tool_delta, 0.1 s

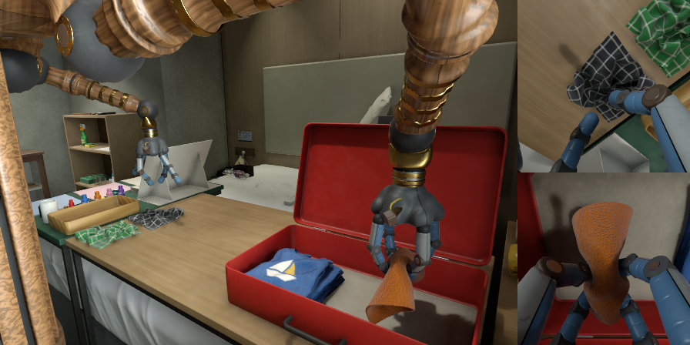R 287 361 627, 0 100 0, -12 0 99, 29, tips 0 -23 179, 28 0 180, 2 26 179, -27 0 179. L -434 323 1302, -1 100 0, -61 0 -79, 26, tips 0 23 179, 146 0 157, 0 -23 179, -146 0 157. Base. Camera 502, -1 23 97, 100 4 0

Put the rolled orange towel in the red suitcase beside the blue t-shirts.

R501500509500501500497t500501500i496500498m498498499r503500499 L500500500500500500501t500500500i500500500m500500500r500500500 B500500500
